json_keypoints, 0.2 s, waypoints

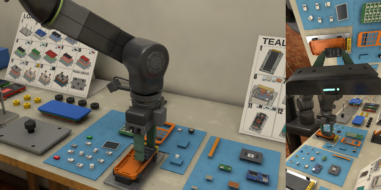R 401 -299 51, 0 0 -100, 100 -4 1, 53. Camera -156 -531 454, 84 36 -40, 40 -92 1
{"arm": {"points": [400.1, -298.1, 171.3, 364.2, -297.2, 51.1, 437.1, -300.0, 51.5]}}

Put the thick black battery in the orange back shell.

{"arm": {"points": [368.1, -283.2, 170.3, 334.9, -282.2, 50.3, 401.2, -284.7, 50.3]}}
